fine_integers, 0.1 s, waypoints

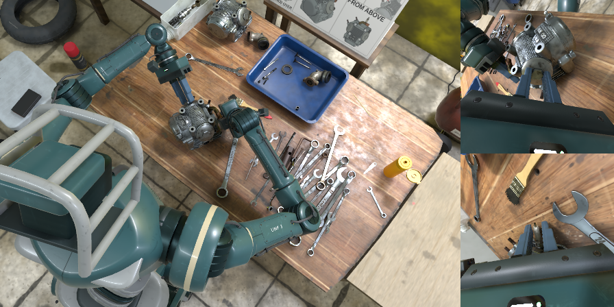R 476 -127 28, 35 39 -86, -57 -64 -52, 18. L 468 -1 88, -56 -62 -55, -13 72 -68, 22. Base. Camera 18 -276 1098, 30 8 -95, 31 -95 2
47608,-12711,2753,-24508,9291,-2649,1819,46770,-99,8814,-1349,-23323,9852,2151,0,0,0

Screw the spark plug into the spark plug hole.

47594,-12737,2738,-22671,8605,-3458,1881,46625,-147,8804,-1496,-23326,9941,985,1,-6,-3
